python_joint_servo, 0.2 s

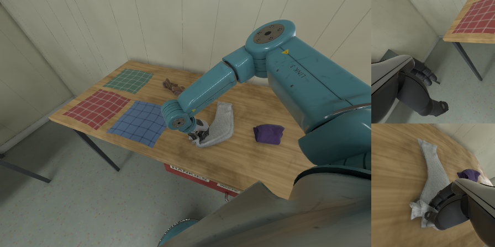R joints 107 29 -125 114 -98 92 -2, 415 -226 833, 0 7 -100, -5 -100 -7, 0, tips 17 43 122, 21 59 125, 4 57 124. L joints 96 75 -89 116 56 -70 65, 516 380 953, 0 0 -100, -95 -30 1, 50, tips 15 -14 124, 21 -79 125, 4 -79 125. Torso joints 263. Base. Head -28 50. Camera 154 -36 1313, 57 -30 -77, -47 -88 0
right.servo_j([1.873, 0.504, -2.188, 1.984, -1.712, 1.599, -0.040])
right.gripper.move(0.000)
right.move_thumb(0.017, 0.043, 0.122)
right.move_index(0.021, 0.059, 0.125)
right.move_middle(0.004, 0.057, 0.124)
left.servo_j([1.684, 1.312, -1.558, 2.028, 0.973, -1.228, 1.130])
left.gripper.move(0.050)
left.move_thumb(0.015, -0.014, 0.124)
left.move_index(0.021, -0.079, 0.125)
left.move_middle(0.004, -0.079, 0.125)
torso.move(0.263)
base.move(0.000, 0.000, 0.000)
head.move(-0.489, 0.874)

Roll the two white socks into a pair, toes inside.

right.servo_j([1.914, 0.606, -2.166, 2.047, -1.715, 1.554, -0.088])
right.move_thumb(0.020, 0.072, 0.106)
right.move_index(0.020, 0.035, 0.114)
right.move_middle(0.004, 0.046, 0.119)
left.servo_j([1.684, 1.311, -1.558, 2.029, 0.972, -1.230, 1.131])
head.move(-0.491, 0.873)
